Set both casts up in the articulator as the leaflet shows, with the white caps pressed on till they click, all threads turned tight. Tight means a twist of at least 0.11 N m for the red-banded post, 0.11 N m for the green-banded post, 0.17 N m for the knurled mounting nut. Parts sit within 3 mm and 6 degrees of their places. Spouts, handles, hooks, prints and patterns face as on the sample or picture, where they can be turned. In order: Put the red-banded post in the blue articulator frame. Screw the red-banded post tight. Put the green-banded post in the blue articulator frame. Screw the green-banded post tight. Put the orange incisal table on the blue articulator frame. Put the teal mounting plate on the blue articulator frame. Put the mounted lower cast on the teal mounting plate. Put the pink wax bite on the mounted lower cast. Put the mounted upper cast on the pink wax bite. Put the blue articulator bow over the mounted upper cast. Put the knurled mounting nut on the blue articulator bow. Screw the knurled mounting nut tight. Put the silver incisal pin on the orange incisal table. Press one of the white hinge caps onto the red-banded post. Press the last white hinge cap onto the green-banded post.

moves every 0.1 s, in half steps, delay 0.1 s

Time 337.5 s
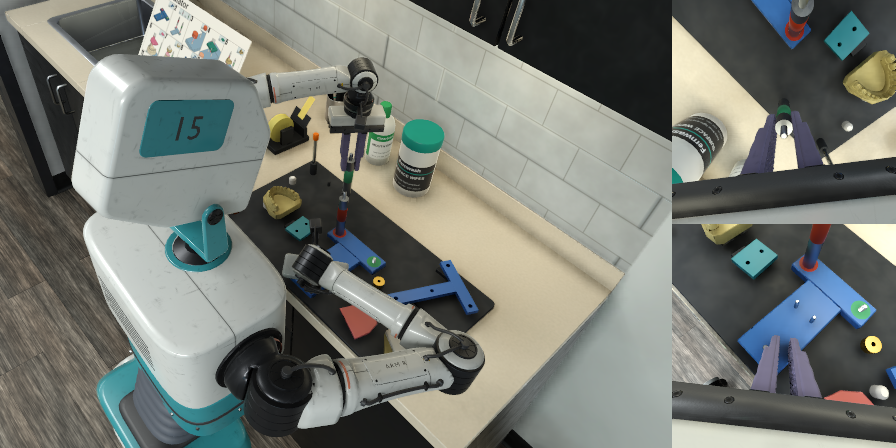C547 R514760455509583555599500484014e568709374 L531737524500600500402500482021e459680507

L521478425498466500500
L521488425498466500500
L522490427498466500500
L522490429500466500500
L522492429500466500500e522484479
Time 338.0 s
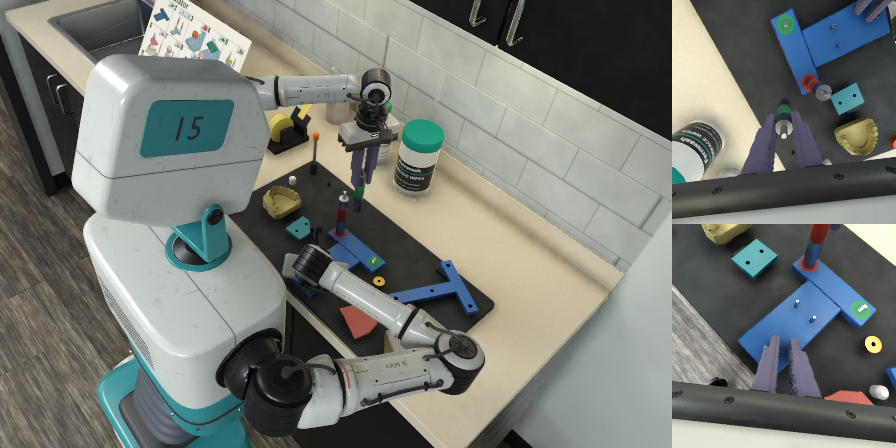C547 R514760455509583555599500484014e568709374 L537731504500600500411500454021e463677504

L522494429498466500500
L520496429498466500500
L522498427500466498500
L523500423500466498500
L521508425500468500500
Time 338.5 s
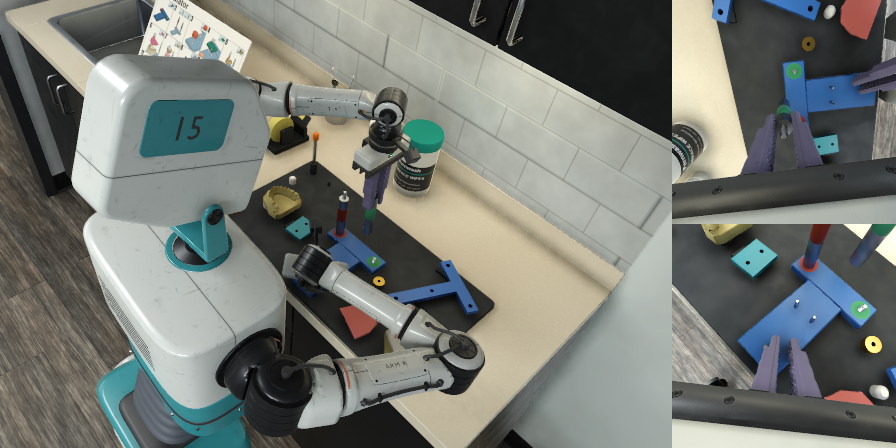C547 R514760455509583555599500484014e568709374 L543729484500600500431500428021e470674498

L521514435498474500500
L513522460498484500500
L504522485
L500516498500498500500
hold
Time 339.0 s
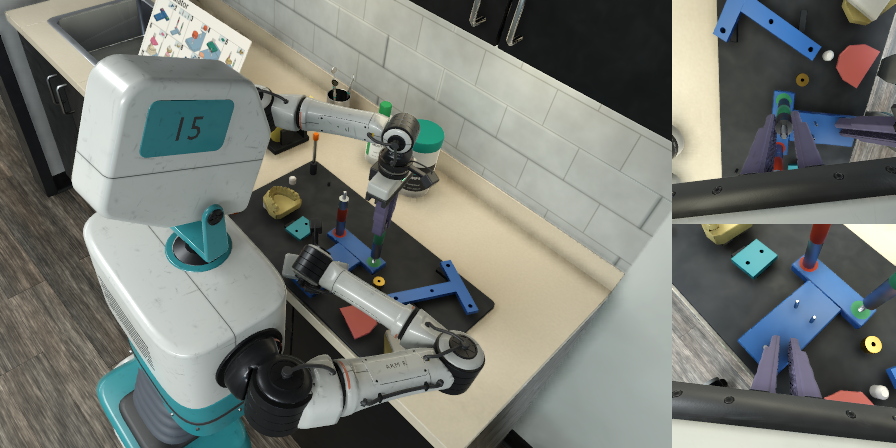C547 R514760455509583555599500484014e568709374 L547733470500600500446500416021e476675492

hold
hold
L502502502
L502508504
L500512502
L500512502
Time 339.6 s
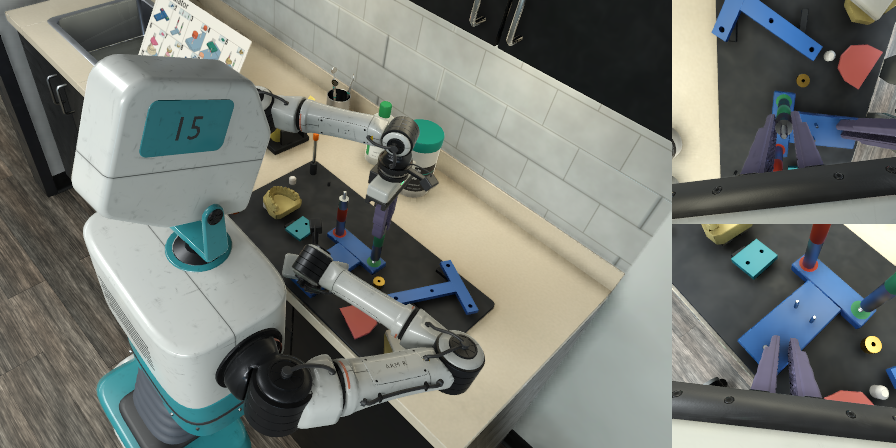C547 R514760455509583555599500484014e568709374 L547735470500600500446500416021e476675493

L500512502
L500512502
L502512502
L502510502
L500508502
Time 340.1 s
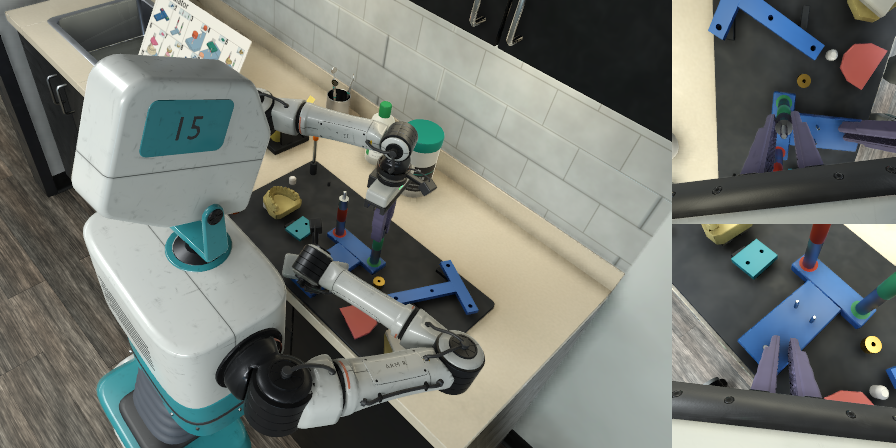C547 R514760455509583555599500484014e568709374 L547738470500600500446500416021e476677493

hold
hold
L502508502500542500500
L502508502500584500500
L500508502500600500500
L500508502500602500500
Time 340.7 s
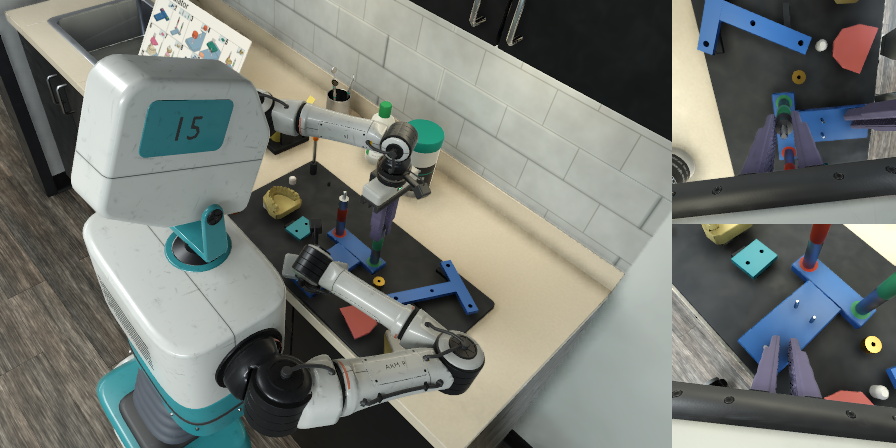C547 R514760455509583555599500484014e568709374 L547738470500600500424500435021e476678493

L500508502500602500500
L500508502500602500500
L500508502500604500500
L500508502500604500500
L500508502500602500500
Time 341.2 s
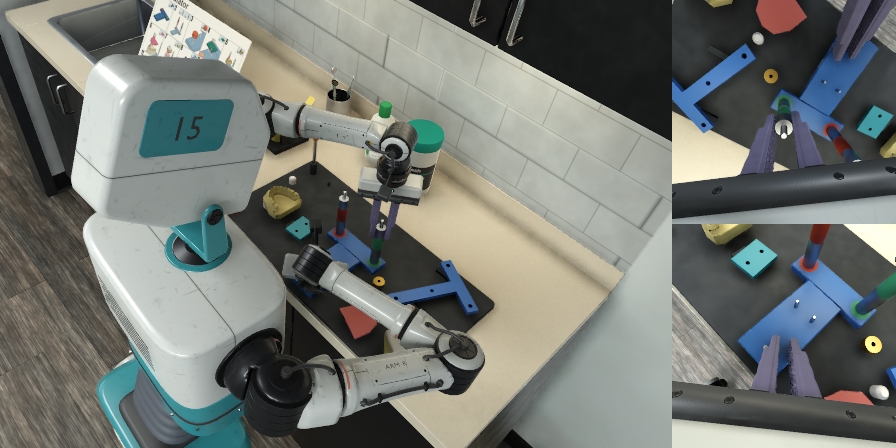C547 R514760455509583555599500484014e568709374 L547738470500600500403500524021e476679494

L500508502500602500500
L500508502500602500500
L500508502500602502500
L500508502500604502500
L500510502500596500511
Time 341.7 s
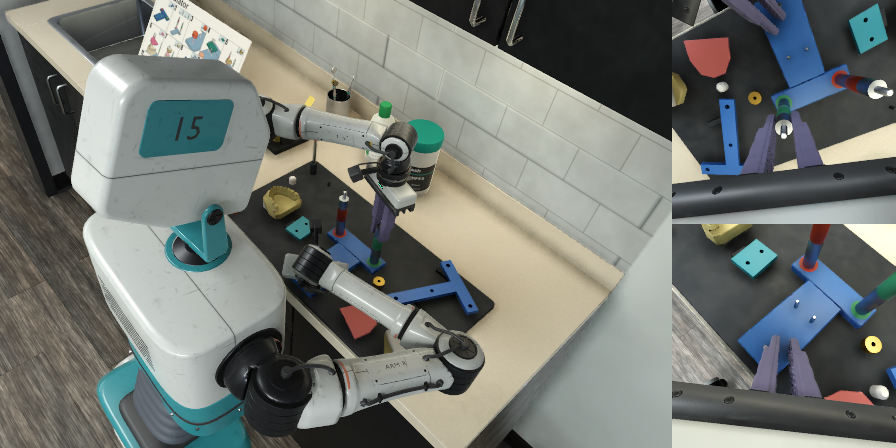C547 R514760455509583555599500484014e568709374 L547738470500600500463500593021e476681494

L500510502500560500500
L500510502500522502500
hold
hold
hold
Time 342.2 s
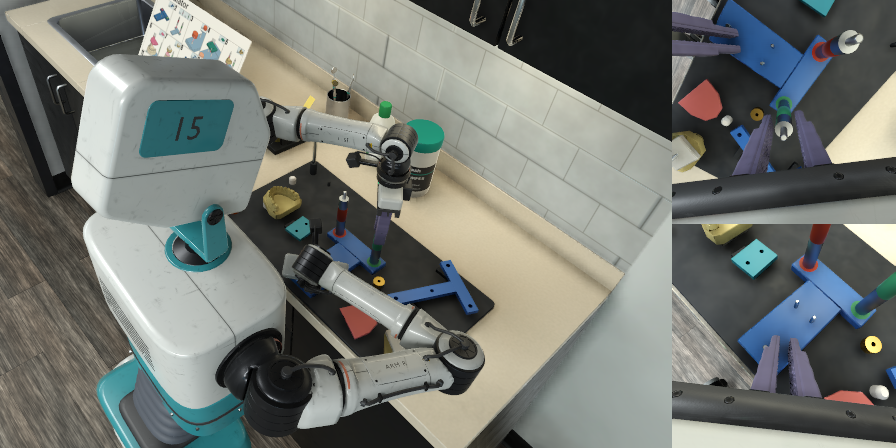C547 R514760455509583555599500484014e568709374 L546739470499600500508500600032e476682494

hold
hold
L502500502500458500500
L502500502500414500500
L500500500500396500500
L500500500500396500500e496488500
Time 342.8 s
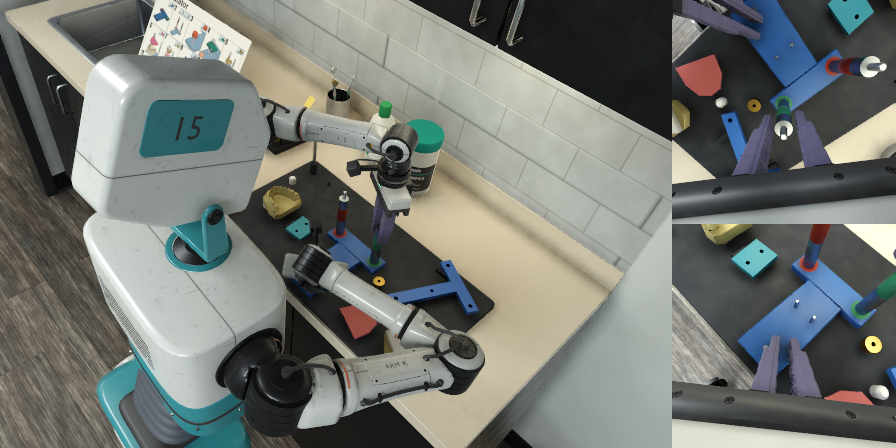C547 R514760455509583555599500484014e568709374 L547739470500600500467500595032e476682494

L500502502500396500500
L500500502500394500500
L500502502500394500500
L502500502500396500500
L502500502500396500500
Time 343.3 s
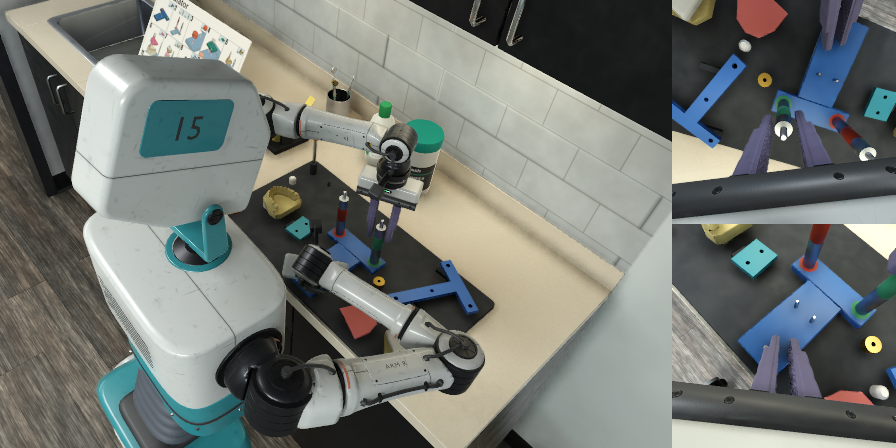C547 R514760455509583555599500484014e568709374 L546739470500600500406500534032e476680493

L502500502500396500500
L500502502500396500500
L500502500500396500500
L500500502500394500500
L502500502500394498500
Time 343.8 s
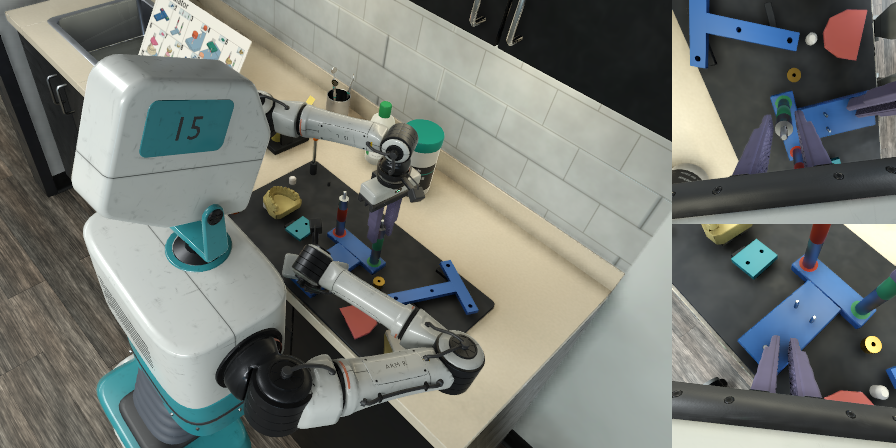C547 R514760455509583555599500484014e568709374 L546739470499600500425500434032e476678493

L502502502500396498500
L500502500500396500500
L500500500500396502500
L500500502500396500500
L500500502500396500500e496484498
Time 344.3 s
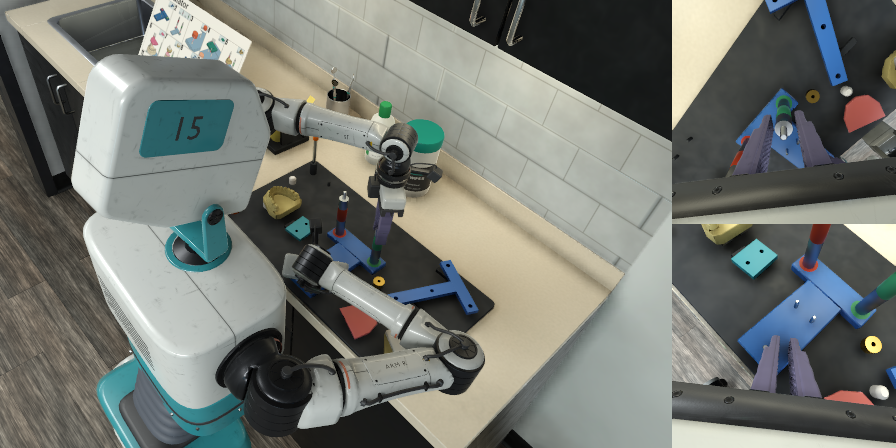C547 R514760455509583555599500484014e568709374 L547739470500600500513500401032e476677493

L500500502500394500500
L502500500500394500500
L502502502500396500500
L502502502500396500500
L500500502500396500500
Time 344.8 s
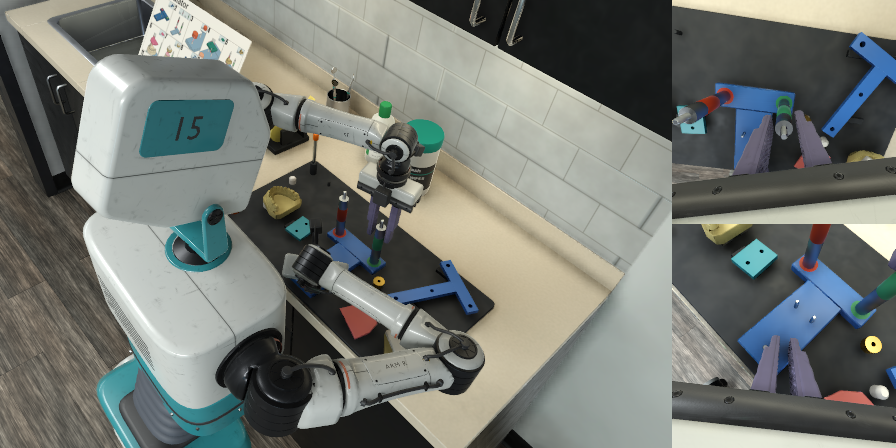C547 R514760455509583555599500484014e568709374 L547739470500600500590500456032e475673492

L500500502500396500500
L500500502500396500500
L500502502500394500500
L502502500500402500500
L502500502500440500500
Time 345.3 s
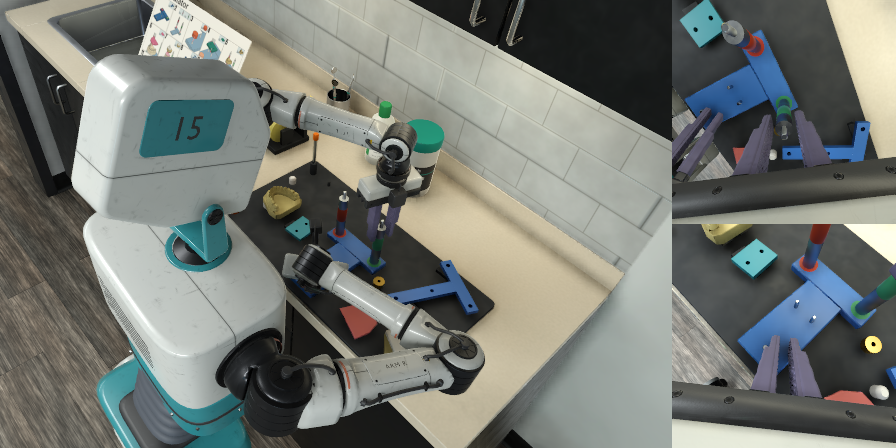C547 R514760455509583555599500484014e568709374 L547738470500600500586500550032e475670492

L500500502500478500500
hold
L500502502500500500467
hold
hold
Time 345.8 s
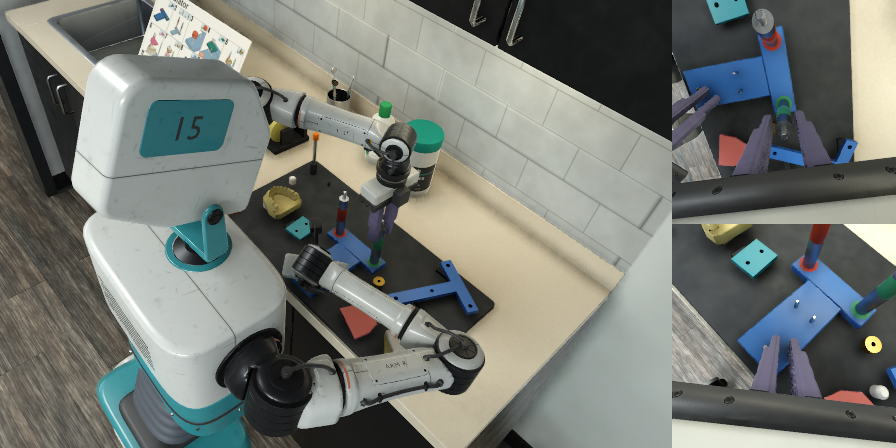C547 R514760455509583555599500484014e568709374 L547738470500600501576499565032e475670491

hold
hold
hold
L502502500500508500500
L502502500500546500500
L502502500498588502500
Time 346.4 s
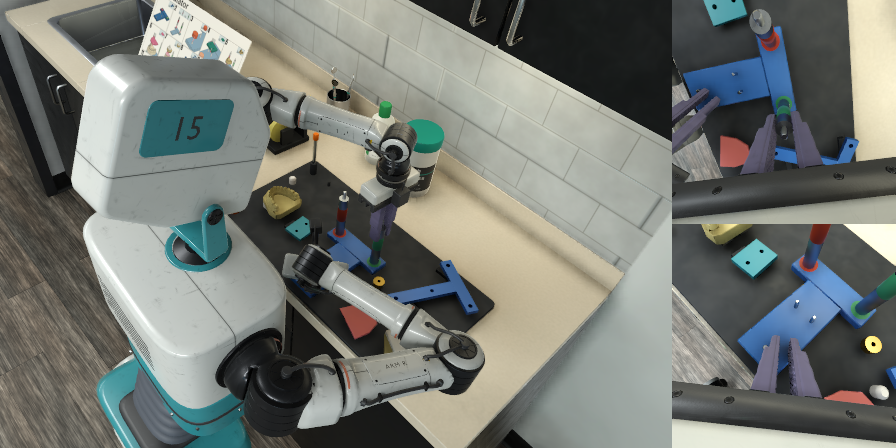C547 R514760455509583555599500484014e568709374 L546738470500600501580499560021e475670491

L500502500500608502500
L500502500500612500500
L500502500500612502500
L500502500500612502500
L500502500500612502500
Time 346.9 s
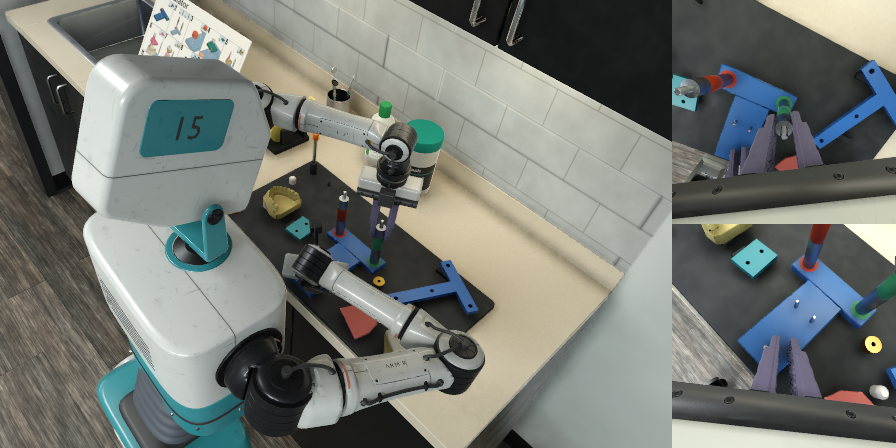C547 R514760455509583555599500484014e568709374 L547738470500600500594500465021e475673492

L500502500500612502500
L500502500500610502500
L500502502500610502500
L500502502500612502500
L500502502500612502500
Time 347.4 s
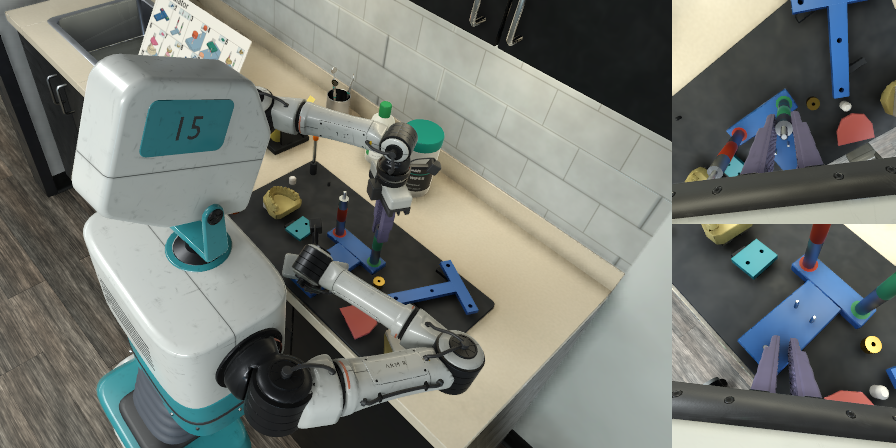C547 R514760455509583555599500484014e568709374 L547738470500600500517500401021e475676493

L500502502500612502500
L500502502500612502500
L500504502500612500500
L500504502502610500500e500500500
L500504502502610502500
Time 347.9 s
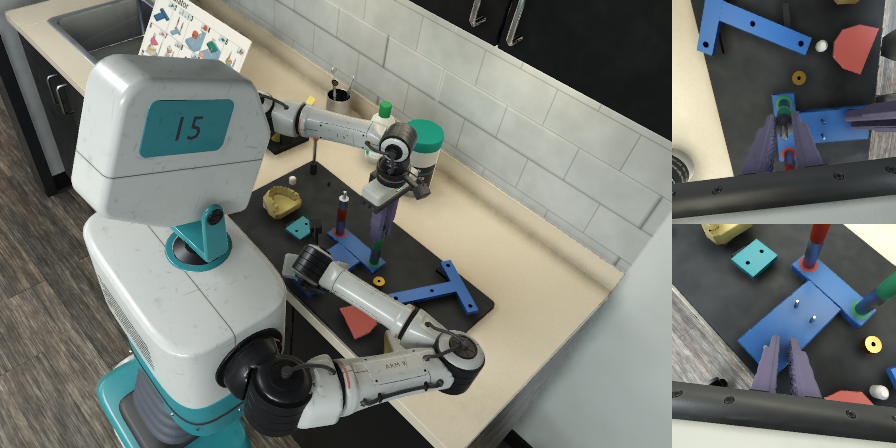C547 R514760455509583555599500484014e568709374 L547738470500600500423500436021e476678494

L500504502502612500500
L500504502502612500500
L500504504502612500500
L500504504502612500500
L502504502502612500500
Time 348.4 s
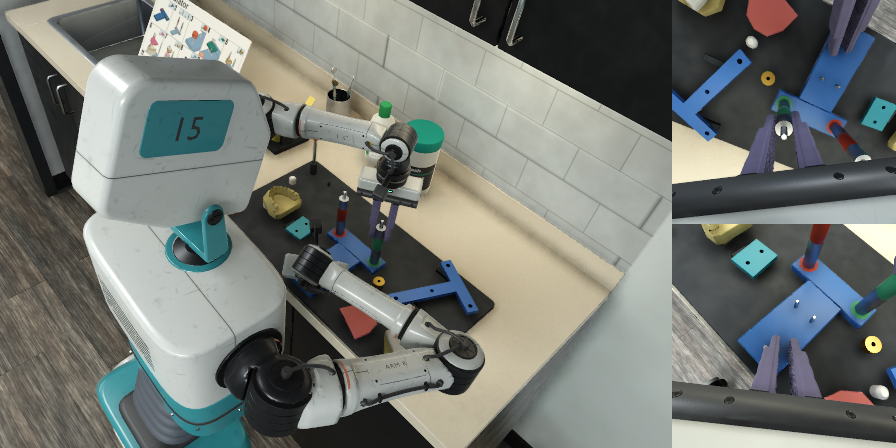C547 R514760455509583555599500484014e568709374 L546739470500600500403500524021e476680494

L502504502502610500500
L502504502500610500500
L502504502500612500500
L502504502500604500511
L502504502500566500500
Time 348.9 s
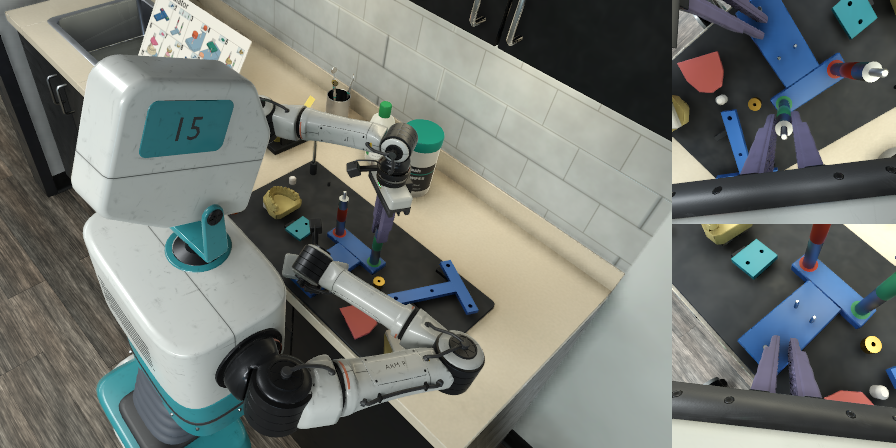C547 R514760455509583555599500484014e568709374 L546739470500600500482500598021e476681494

hold
hold
hold
L500502502500500500500
hold
hold
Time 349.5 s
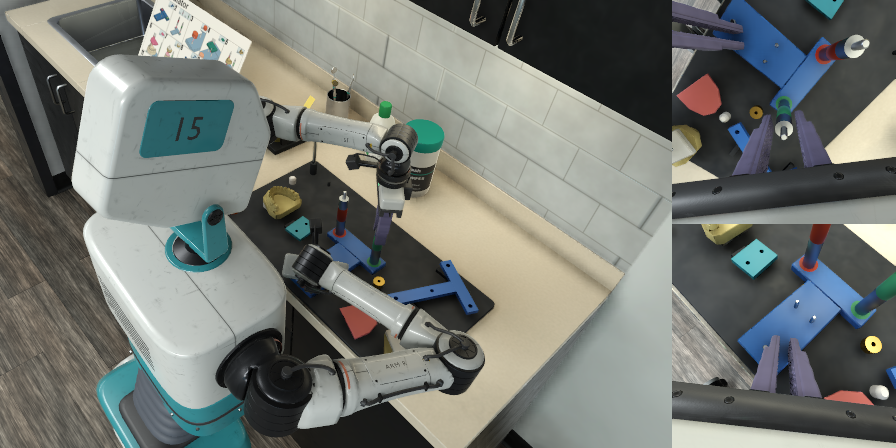C547 R514760455509583555599500484014e568709374 L546739470500600500501500600032e476682494

hold
L502500500500456500500
L502500502500412500500
L502500502500396500500
L500500502500396500500
L500500502500396500500
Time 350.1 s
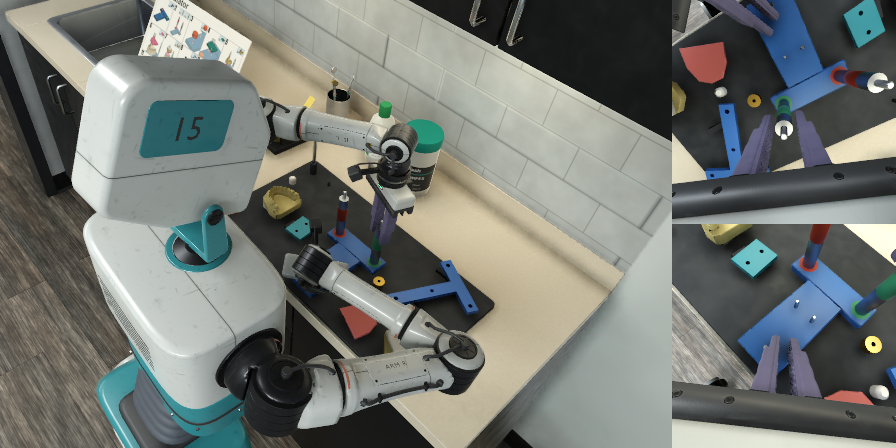C547 R514760455509583555599500484014e568709374 L547739470500600500452500588032e476681493

L500502502500396500500
L502502502500396500500e500488498
L502500500500394500500
L500500500500394498500
L500502502500396498500
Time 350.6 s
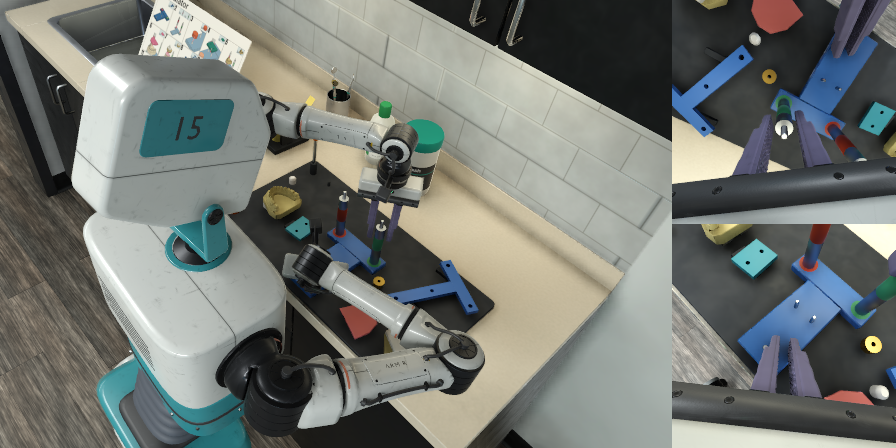C547 R514760455509583555599500484014e568709374 L547739470500600500400499509032e476679493

L500502502500396500500
L502500500500396500500
L502500500500396500500
L500502502500396500500
L500502502500394500500
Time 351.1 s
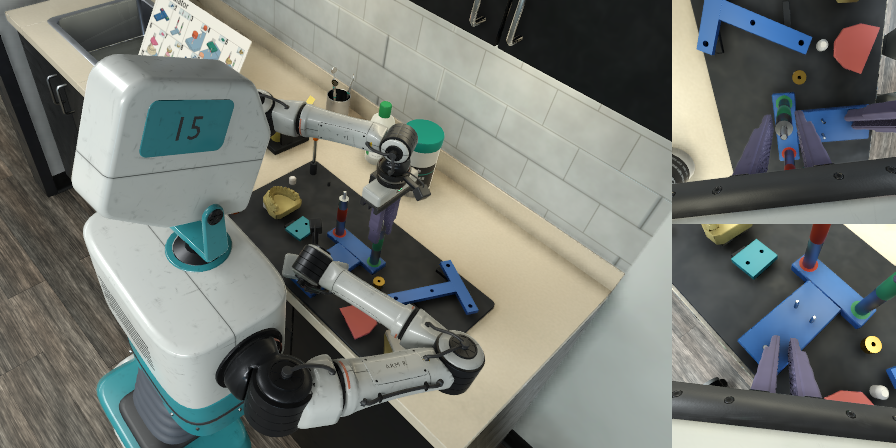C547 R514760455509583555599500484014e568709374 L547739470500600501430500429032e476678493

L500500502500394500500
L502500502500396500500
L502500502500396498500
L500502502500396498500
L500502502500396500500
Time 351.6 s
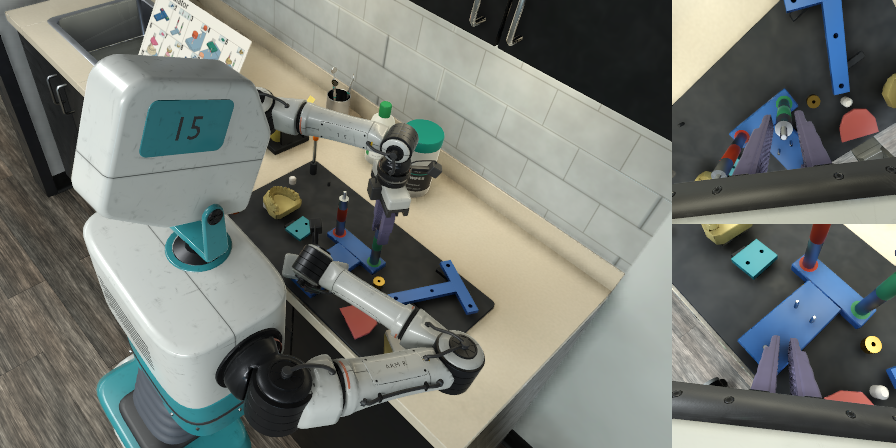C547 R514760455509583555599500484014e568709374 L547739470500600500530500405032e475676493

L500502500500396500500
L502500500500394500500e498486496
L500500502500394500500
L500500502500396500500
L500502502500396500500
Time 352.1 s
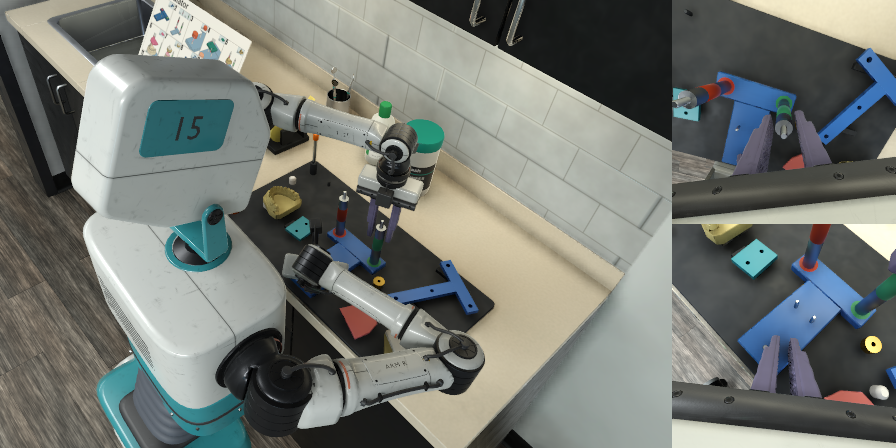C547 R514760455509583555599500484014e568709374 L547739470500600500596500472032e475673492

L502500502500396500500
L502502502500396500500
L500502500500402500500
L500500502500438500500
L500500502
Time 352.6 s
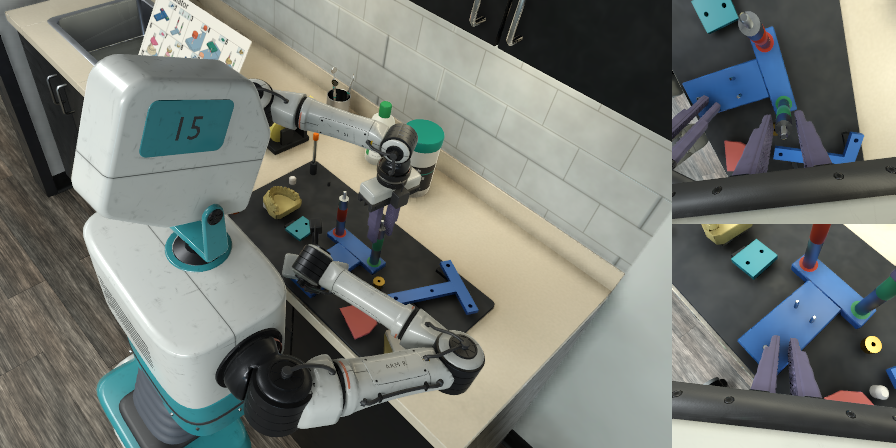C547 R514760455509583555599500484014e568709374 L547739470500600501578500563032e475670491

hold
L500502502498500500467
hold
hold
hold
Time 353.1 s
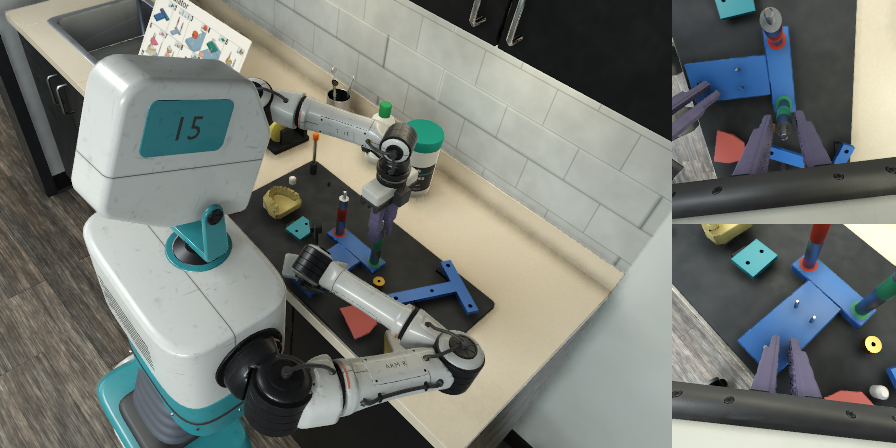C547 R514760455509583555599500484014e568709374 L546739470500600500571500570032e475670492

hold
hold
L502500500500508500500
L502502500500546500500
L502502500500588500500
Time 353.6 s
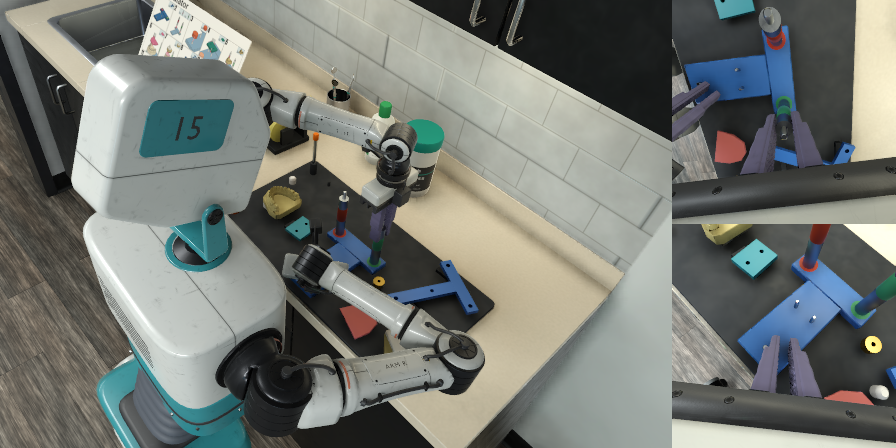C547 R514760455509583555599500484014e568709374 L546739470500600500573500569021e475670492

L502502500500608500500
L502502500500612500500
L500502500500612500500
L500502500500612500500
L500502500500612500500
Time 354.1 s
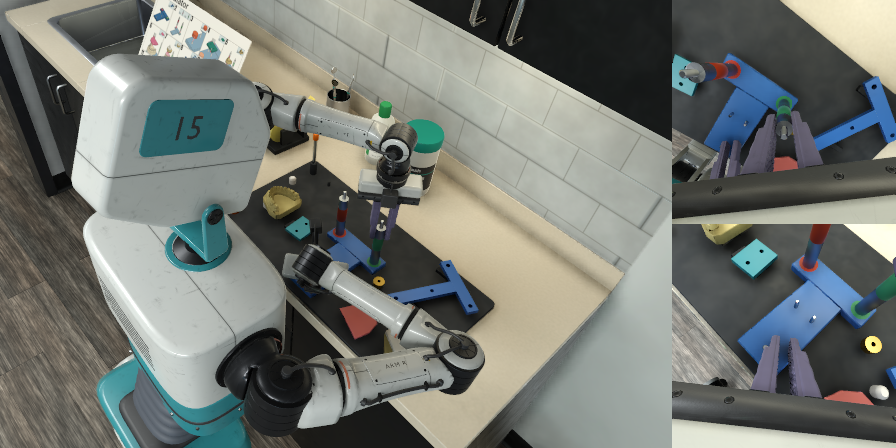C547 R514760455509583555599500484014e568709374 L547739470500600500598500481021e475673493

L500502500500610500500
L500502500500610500500
L500502500500612500500
L500502500500612500500e502502500
L500502502500612500500
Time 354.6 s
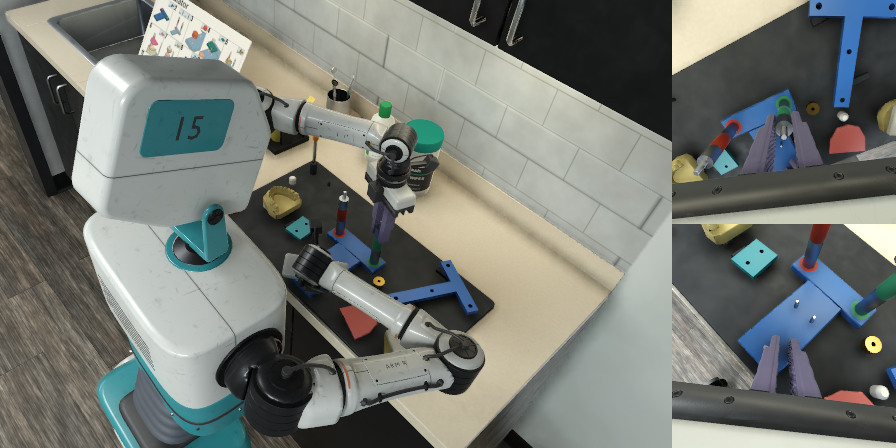C547 R514760455509583555599500484014e568709374 L547739470500600500534500406021e475676493

L500502502500612502500
L500502502500612502500
L500502502500612500500
L500502502500610500500
L500502502500610500500
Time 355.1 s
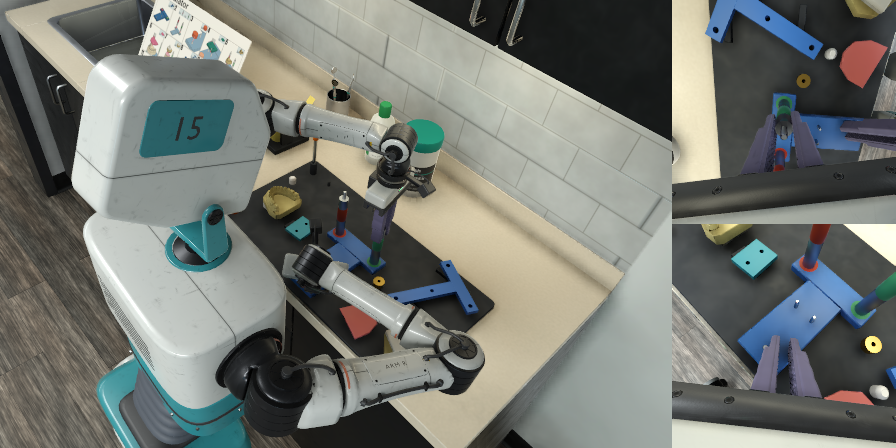C547 R514760455509583555599500484014e568709374 L547739470500600500435500424021e476678493

L500504502500612500500
L500504502500612500500
L500504502500612500500
L500504502500612500500
L500504502500610500500
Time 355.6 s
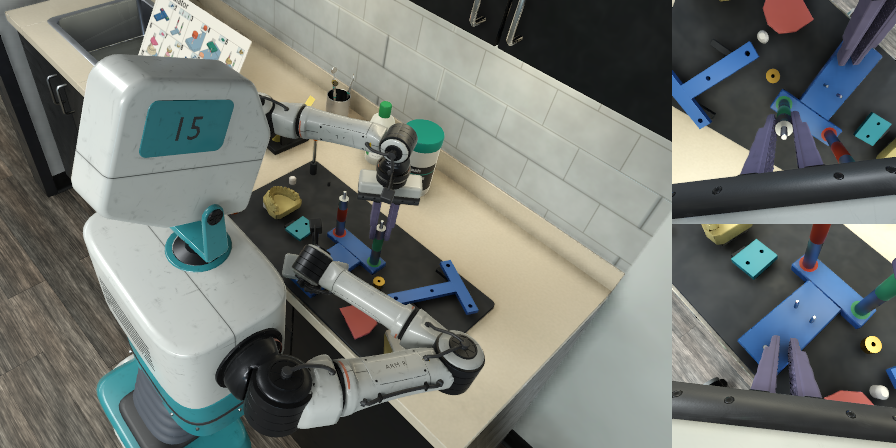C547 R514760455509583555599500484014e568709374 L546739470500600500402500518021e476680494

L502504502500610500500
L502504502500612500500
L502504502500612500500
L502504502500604500500
L502504502500566500500
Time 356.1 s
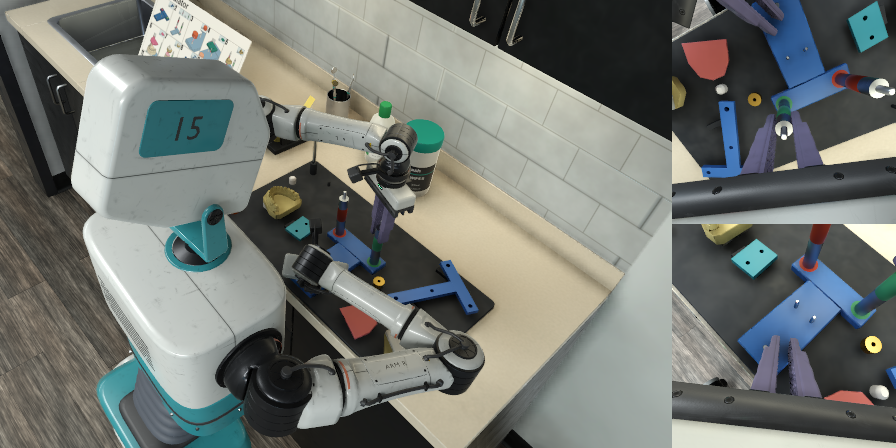C547 R514760455509583555599500484014e568709374 L546739470500600500465500594021e476682494

hold
hold
hold
L502504502500500500511
hold
hold
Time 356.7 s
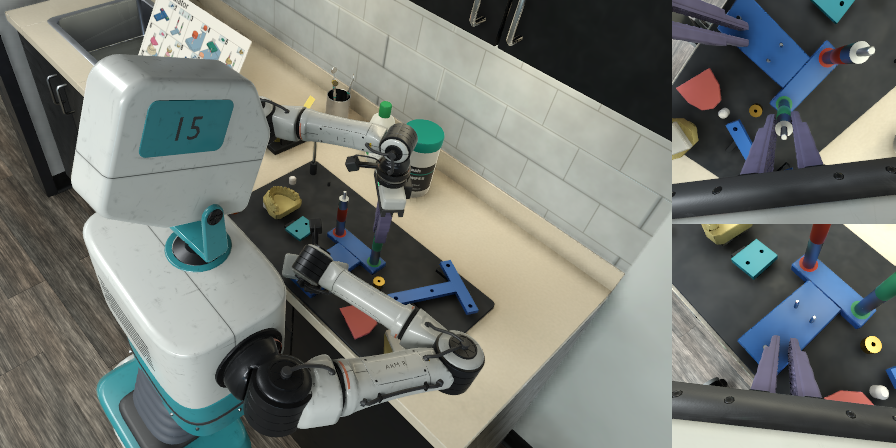C547 R514760455509583555599500484014e568709374 L546739470500600500494500600021e476682494

hold
hold
hold
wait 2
L500500502500456500500
L500500502500412500500
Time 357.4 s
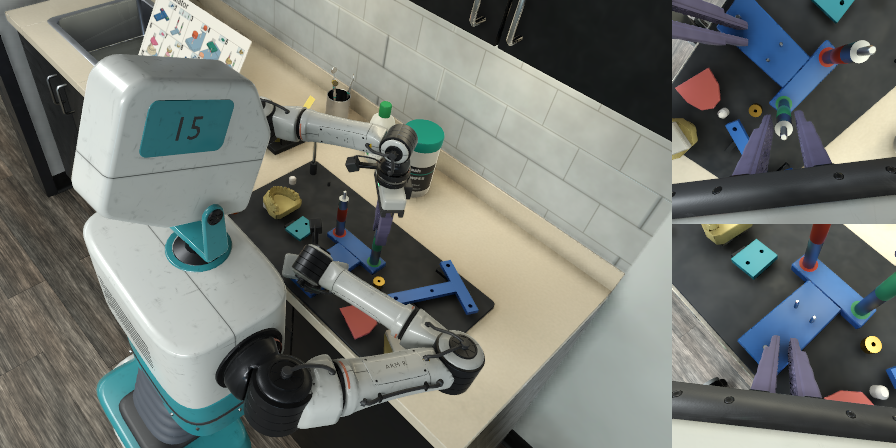C547 R514760455509583555599500484014e568709374 L547739470500600500494500600032e476682494

L500502502500396500500
L502502500500396500500
L502500502500396500500e500488498
L500500502500396500500
L500500502500394500500
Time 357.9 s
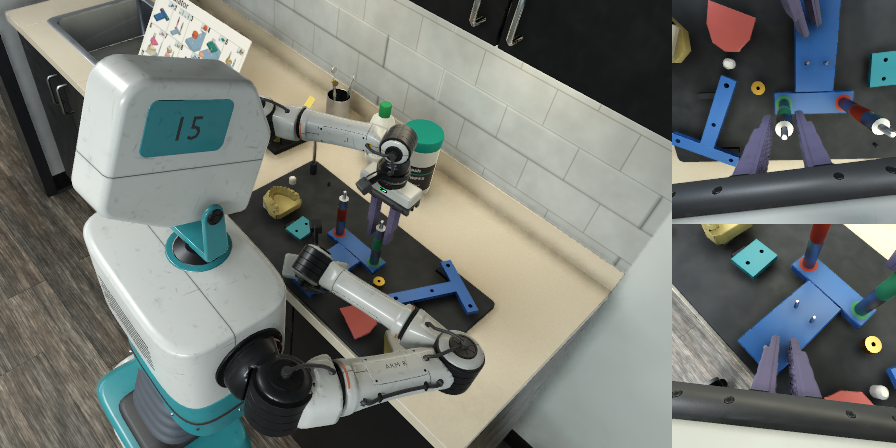C547 R514760455509583555599500484014e568709374 L547739470500600500418500557032e476681494

L500502500500394500500
L502502500500396500500
L502500502500396500500
L500500502500396498500
L500500502500396498500
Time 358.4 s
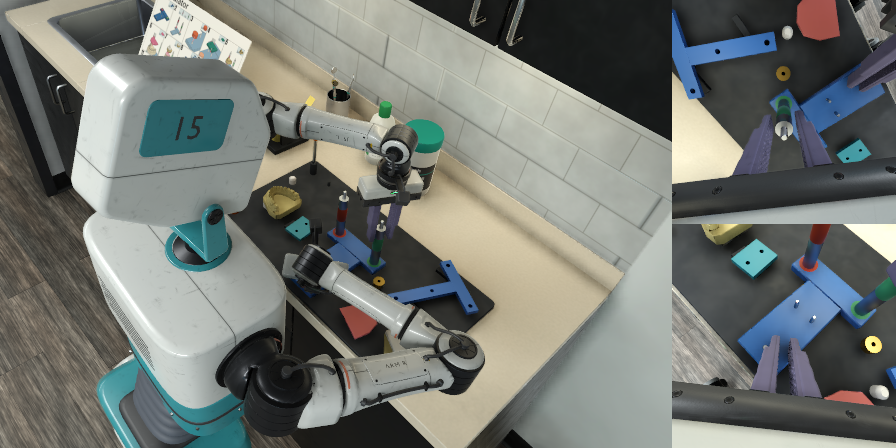C547 R514760455509583555599500484014e568709374 L547739470499600500407500463032e476679493

L500502502500396500500
L502502502500394500500
L502502500500394500500
L500500502500396500500
L500500502500396500500
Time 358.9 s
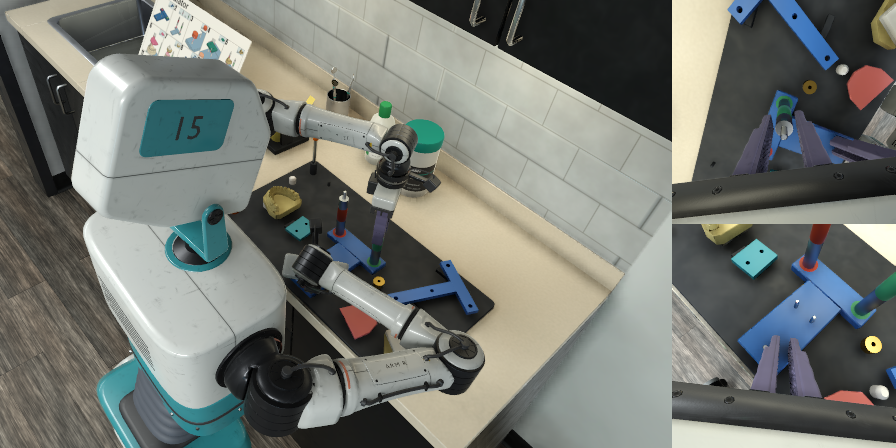C547 R514760455509583555599500484014e568709374 L547739470500600500479500402032e476678493

L500500502500396500500e496486498
L502500502500396500500
L502502500500396500500
L500502502500394500500
L500500502500394500500
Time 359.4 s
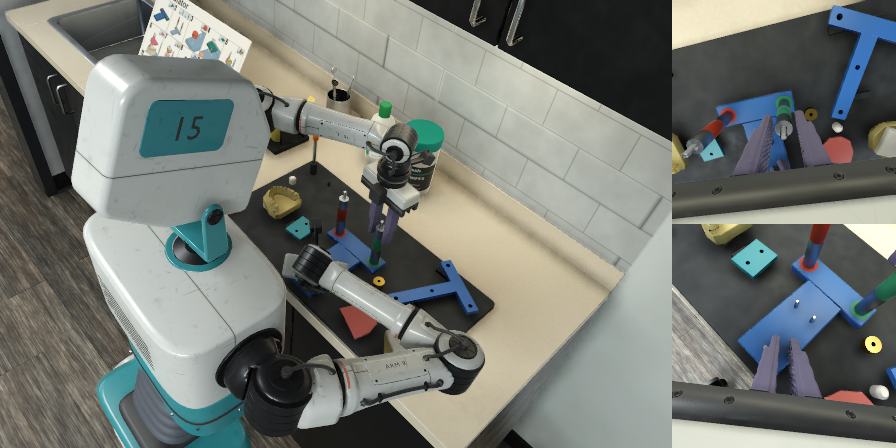C547 R514760455509583555599500484014e568709374 L547739470500600500562500421032e475675493

L502500502500396500500
L502502502500396500500
L500502502500396500500
L500500500500396500500
L500500502500394500500
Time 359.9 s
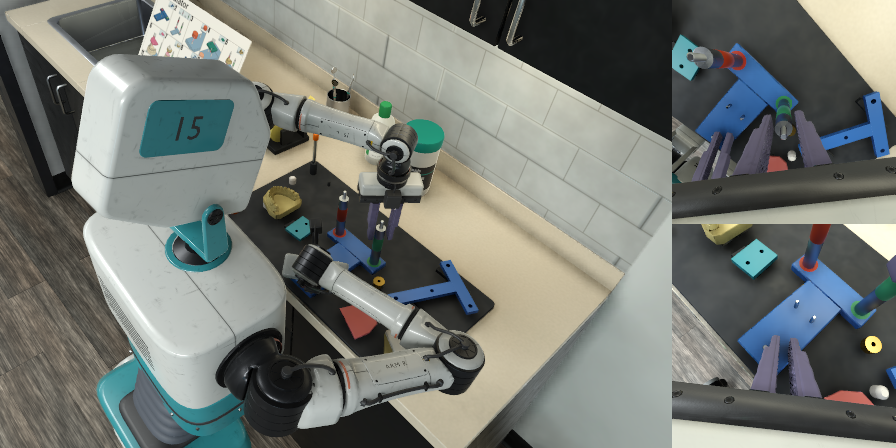C547 R514760455509583555599500484014e568709374 L547739470500600500598500518032e475672492

L500502500500402500500
L500502502500440500500
L500500502500478500500
hold
L502502500500500500467
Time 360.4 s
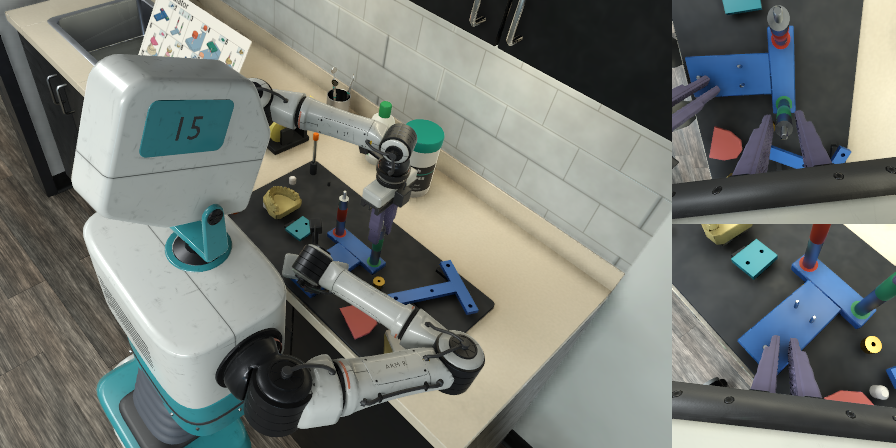C547 R514760455509583555599500484014e568709374 L546739470500600500566500575032e475670492

hold
L500502502
hold
hold
hold
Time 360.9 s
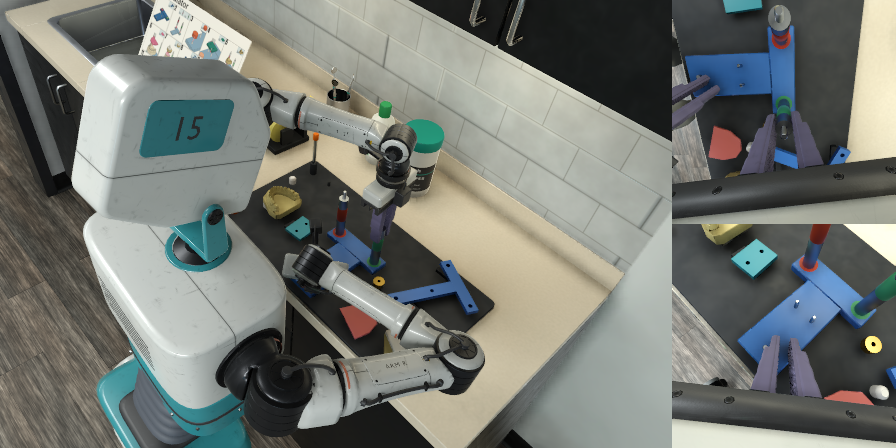C547 R514760455509583555599500484014e568709374 L547739470500600500566500575022e475670492

L500500502500508500500
L500500502500548500500
L500500502500588500500
L500500502500606500500
L500502502500610502500
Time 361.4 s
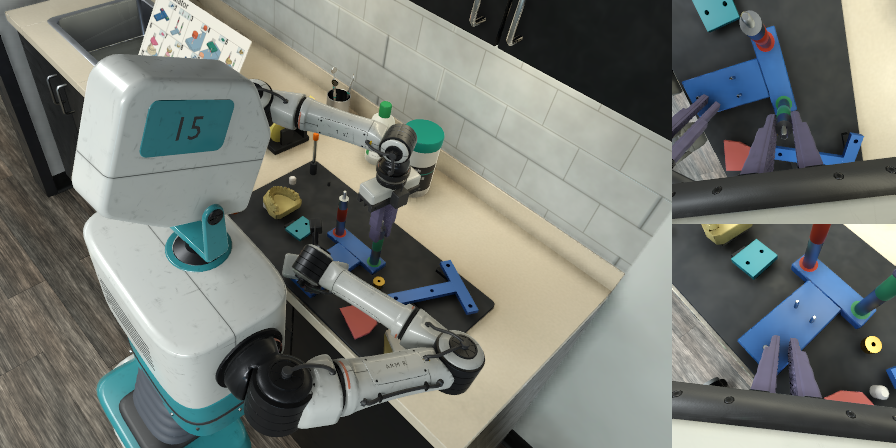C547 R514760455509583555599500484014e568709374 L547739470500600500582500557021e475672492

L500502502500612502500
L500502502500612500500
L500502502500612500500
L500502502500612502500
L500502502500612502500
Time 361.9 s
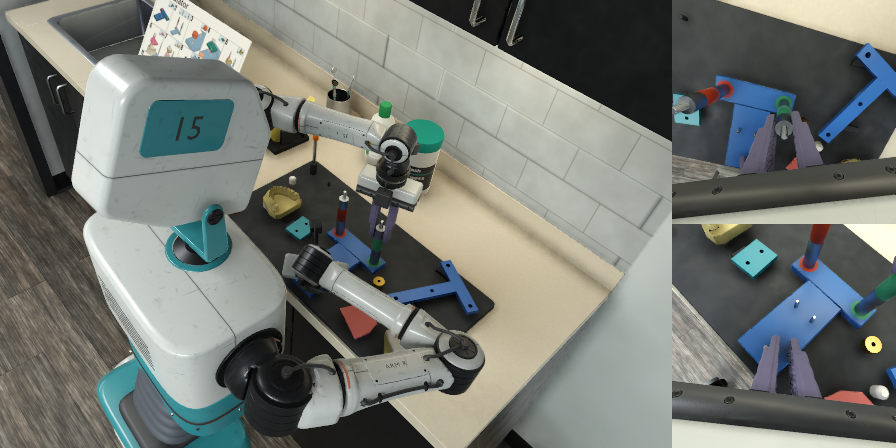C547 R514760455509583555599500484014e568709374 L547739470500600500591500458021e475675493

L500502502500610500500
L500502502500610500500e502500500
L500502502500612502500
L500502502500612500500
L500502502500612500500
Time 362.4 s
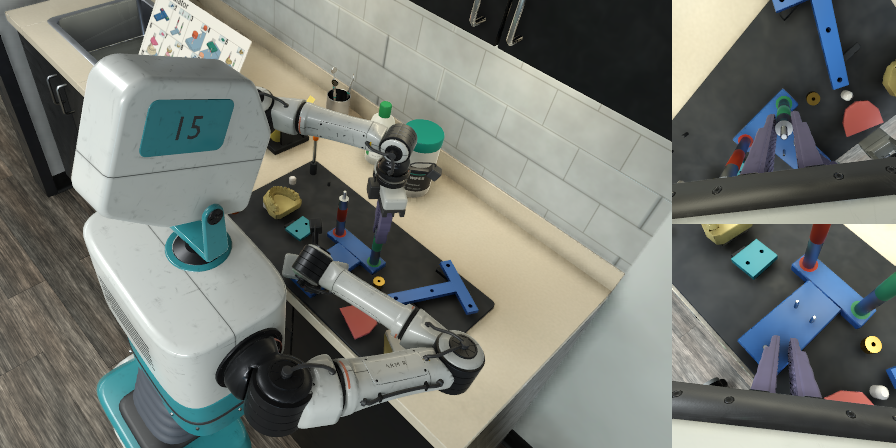C547 R514760455509583555599500484014e568709374 L547739470500600500510500401021e475676493

L500502502502612502500
L500502502500612500500
L500502502500610500500
L500502502502610500500
L500502502500612500500
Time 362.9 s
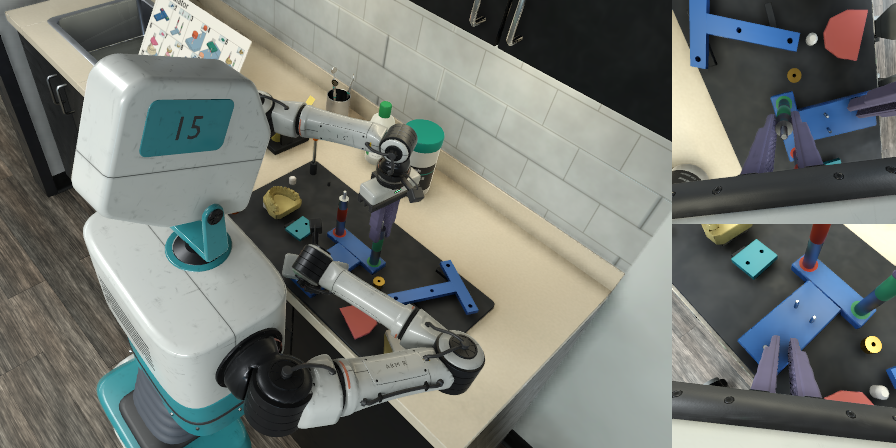C547 R514760455509583555599500484014e568709374 L547739470500600500413500450021e476679494

L500502502500612500500
L500502502500612500500
L500502502500612500500
L500504502500612500500
L500504500500614500500
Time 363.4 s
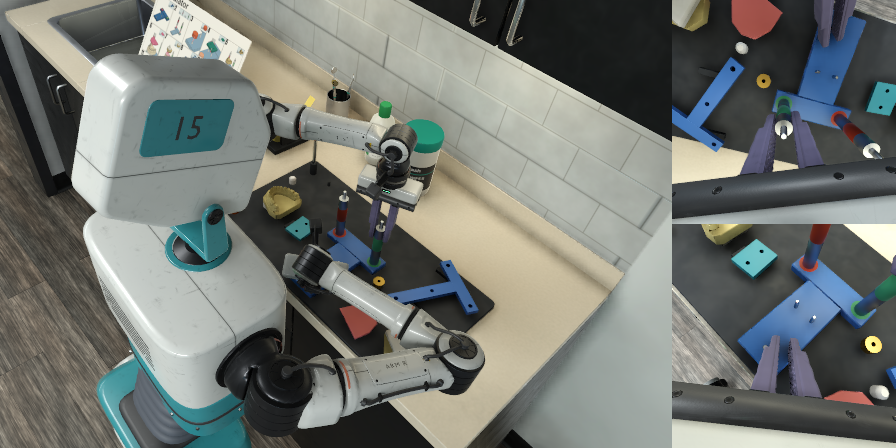C547 R514760455509583555599500484014e568709374 L547739470500600500413500549022e476681494

L500504500500616500500
L500504500500608500500
L500504500500570500500
hold
hold
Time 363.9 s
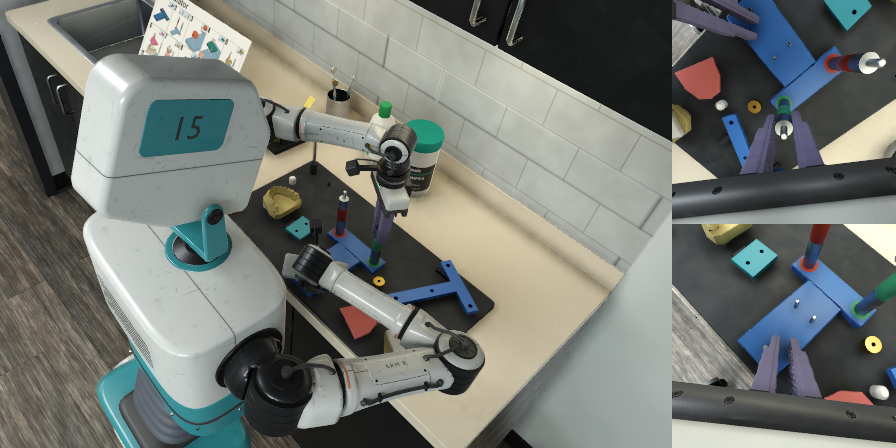C547 R514760455509583555599500484014e568709374 L547739470500600500484500599022e476682494

hold
L500502502500504500511
hold
hold
hold
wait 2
